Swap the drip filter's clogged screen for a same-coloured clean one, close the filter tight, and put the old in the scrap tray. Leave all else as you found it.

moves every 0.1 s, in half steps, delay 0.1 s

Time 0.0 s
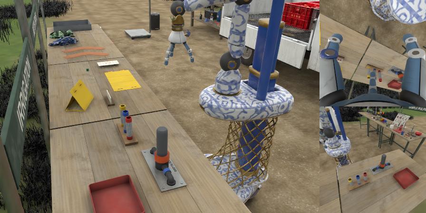C527 R523614608499600500531500405142t500418647i571541647m429541647e603538618

hold
B501503500
B504511500
B509523500
B514535500
B517545500
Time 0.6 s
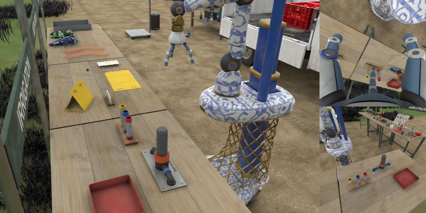C527 R523614602499600500531500405142t500418647i571541647m429541647e602538613

B520553500
B522558500
B524561500
B524562500
B523561500
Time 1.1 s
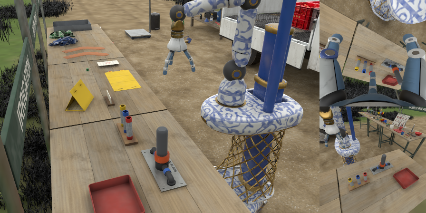C527 R521614571499600500531500405142t500418647i571541647m429541647e601538584

B521557500
B519552500
B516543500
B513532500
B508521500
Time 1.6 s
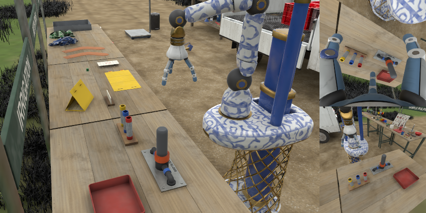C527 R519614542499600500531501405142t500418647i571541647m429541647e599538553

B504510500
hold
hold
hold
hold
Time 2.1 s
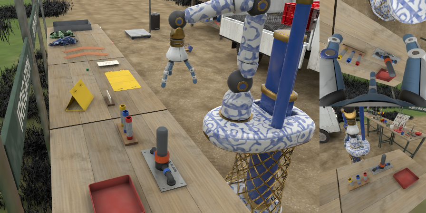C527 R519614538499600500531500405142t500418647i571541647m429541647e599538547

hold
hold
R500504500
R500514500e500514500
R500526500e500528500
R500530500e500534500
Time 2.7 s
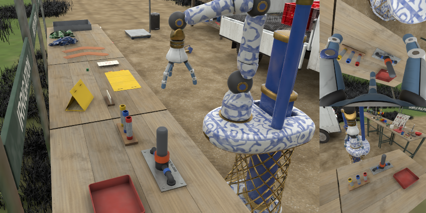C527 R519616538499600500531500405142t500418647i571541647m429541647e599539547

R500518500e500522500
hold
hold
hold
hold
R495512484496504499500t500503500i497499500m503499500
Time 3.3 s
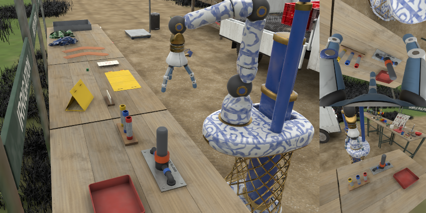C527 R519620538499600500531500405142t500418647i571541647m429541647e599544547

R488524465490508499500t500509500i493496500m507496500
R480538445484512499500t500512500i490494500m510494500
R478548434480514498500t500510500i491494500m509494500
R474558420478518497500t500508500i491495500m509495500
R470562412473520498500t500506500i491495500m509495500
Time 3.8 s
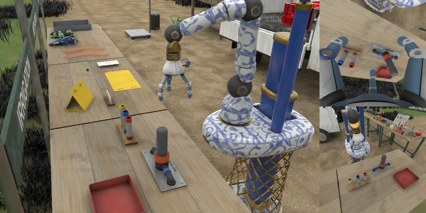C527 R515628525501599488522488403122t500431647i560534647m440534647e592543547

R469564408473522498500t500505500i491495500m509495500
R470564410473522498500t500505500i491495500m509495500
R474566412472522497500t500507500i497498500m503498500
R479566417471520499500t500508500i497498500m503498500
R485560430477518499500t500499500i497498500m503498500
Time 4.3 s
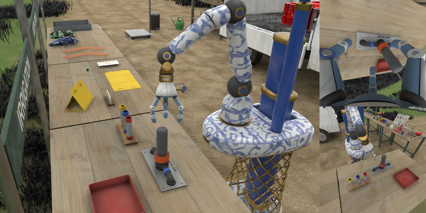C527 R507645501500594466503466406099t500440647i549528647m451528647e575545546

R491552444484514499500t500507500i484490498m517490498
R497538459487510500500t500501500i499499500m501499500
R498524474491506501500i501501500m499501500
R499512489494504500500t500501499i507504500m493504500
hold
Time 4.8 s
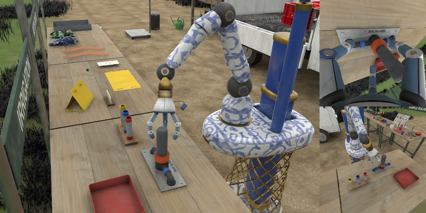C527 R505656489497589455494455411089t500444647i544525647m456525647e565548544

R500500500
hold
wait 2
Rt500520500
Rt500519501
Rt500519500
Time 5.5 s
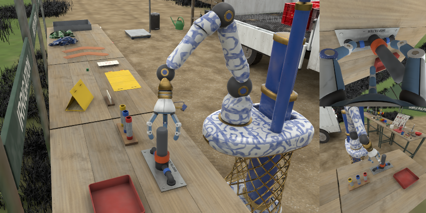C527 R505656489497589454493454412085t500456647i547527646m454527646e564548544

Rt500511500
hold
hold
hold
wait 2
R510510489500526500500
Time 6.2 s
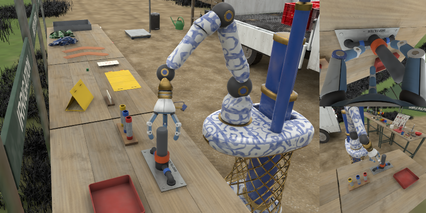C527 R505656489497589454493454412075t500471647i547527646m454527646e564548544

R520518477502552501500
R528516473502564501500
R526510477501564503500
R526510479502564501500
R520508477500560500500
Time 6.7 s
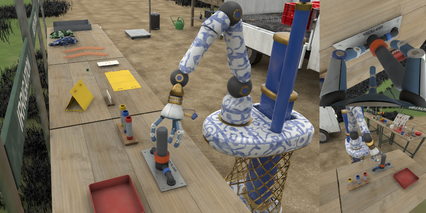C527 R510659484476589461455454424075t500471647i547527646m454527646e573546540

R514506477500554500500
R509506480500548500500
R509506480500546500500
R509506480500546500500e526506454
R506506475499560502500e529512438
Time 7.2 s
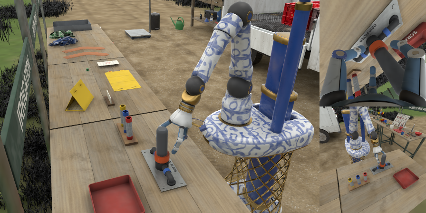C527 R513661479463589473427455448075t500471647i547527646m454527646e579546532

R500508468501574503500
R495508463501584503500
R490510461501598503500
R485510463499606502500
R481512467499610502500
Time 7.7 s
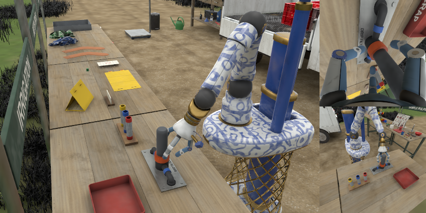C527 R512663472454589503411454505075t500471647i547527646m454527646e586553510

R477512474500608500500
R473512481500608500500
R471512486500606500500
R471512493500608500500
R470510496500608500500
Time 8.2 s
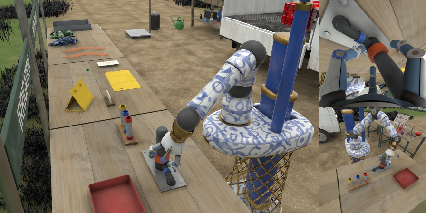C527 R506666467481589542464454581075t500471647i547527646m454527646e575578483

R470510501500608500500
R473508504500602500500e416570494
R479504508500588500500e431552505
R485502508500566500500
R492500506500534500500
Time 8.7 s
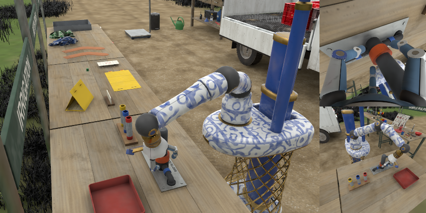C527 R501669467518588543535453581075t500471647i547527646m454527646e558593480

hold
hold
hold
hold
Rt500504500i497499500m503499500
Rt500511501i487493500m513493500
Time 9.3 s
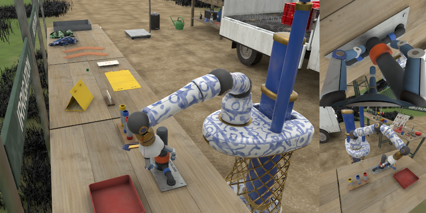C527 R500669467525588540547453575075t500471647i547527646m454527646e554595481

Rt500511501i487493500
Rt500513500i488493500m512493500
Ri491495500
Rt500505499i488493499
Ri487493499m505497500
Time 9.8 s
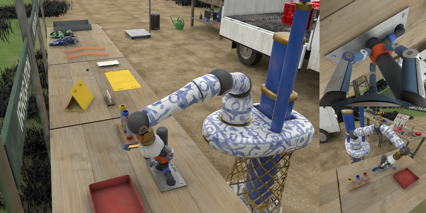C527 R500669468524588540547453575046t500487647i536520647m466519647e554595481

Rt500501499i485494497m507496499
Rt500502499i484494496m510495499
Ri482494496m512495499
Rt500503499i482495496m513496498
Ri481496495m515496496
R503502499500496500500
R508502501500472500500
R515500501498442499500
R523500501498412499500t500499500i496499499m503502499
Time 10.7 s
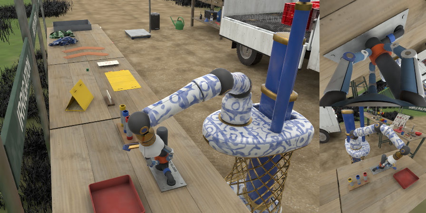C527 R500668468522588541541453578042t500489646i534519647m467517647e556594481

R528500503500392500500i495498499m505504499
R531500508501380503500i493498498m508506498
R529500514500378500500t500502500i490497497m511508498
R525500521500376500500t500503500i488497497m513507498
R521500526500376500500t500504500i486497497m516506499
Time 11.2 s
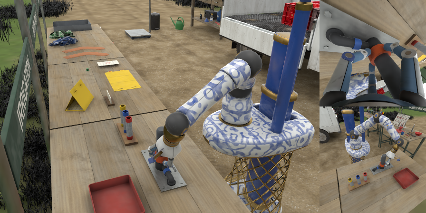C527 R506668468480589541462454580044t500487647i533518647m465517646e578576483

R513500530502378501500
R506500532502376501500
R500502534501378498500t500502498i497501500m504499499
R494502532501384498500t500503497i495503501m507499498
R490502524500408500500t500504496i492504500m509499497
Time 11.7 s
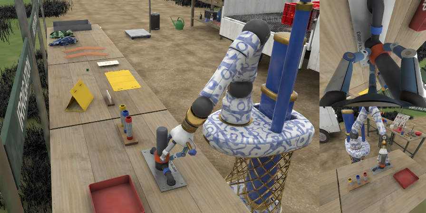C527 R510668473454589501411454503043t500487648i534517646m466518647e585555506

R491502514500438500500t500505496i489504500m512501497
R491502510500452500500t500506497i486504499m514502497
R489502509500454500500t500507498i483502497m516503497e450492555
R489502509501456498500e447496558
R487500506501456498500e441500565
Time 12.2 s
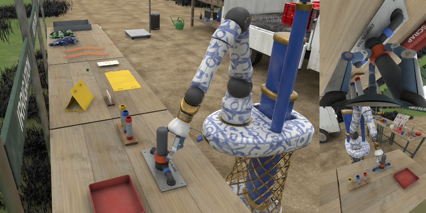C527 R509668477461589475426454452043t500489645i534521648m467517646e573549525

R486500504498454499500e437506570
R484500503498454499500e437512570
R483500501498454499500e440516569
R484500499498454499500e443520564
R482500498498444499500t500498501i497495498m504501501e436528567
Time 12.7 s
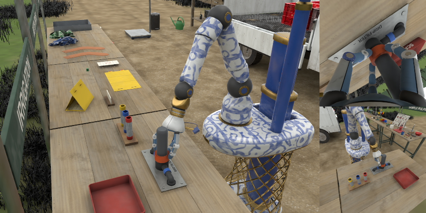C527 R507668479474589463450455426043t500490646i533522648m466517646e559551541

R475500498498418499500t500497502i496492497m506501501e413550587
R470500494496392499500t500497502i494490496m509502501e392578593
R467500491496380499500t500500502i492492497m514504501
R471500486496376499500t500503500i489495497m516506499
R475502481498376499500t500507498i486501498m517505497
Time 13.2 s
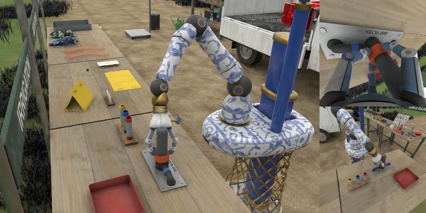C527 R502668480508589455515455412044t500485648i534513645m466517648e537565561

R481504475498376499500
R487504470498378499500
R492502468498378499500t500502498i496506501m502498497
R500502466498378499500t500503496i493509501m500498497
R507502466498382499500t500504495i490510500m500498497
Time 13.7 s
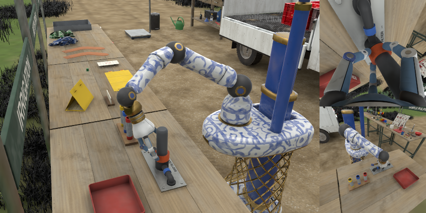C527 R497668476544589486584454473043t500487648i534515646m467520648e517591547

R510502470498400499500t500505496i488508500m504499497
R512500477500426500500t500506497i486506499m507501498
R509498486500460500500t500506500i483500497m510503500
R508498494500486500500
hold
